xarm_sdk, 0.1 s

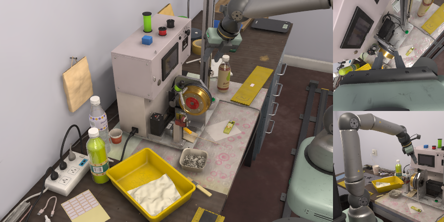R 491 -38 329, 41 -17 -90, -74 -64 -21, 32. Camera 156 1010 923, 35 -72 -60, -90 -43 -2
arm.set_servo_cartesian([491.3, -37.6, 329.2, -166.8, -22.8, -54.0])
arm.set_gripper_position(246)

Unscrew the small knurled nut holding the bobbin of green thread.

arm.set_servo_cartesian([505.7, -27.3, 317.1, -156.4, -13.5, -77.3])
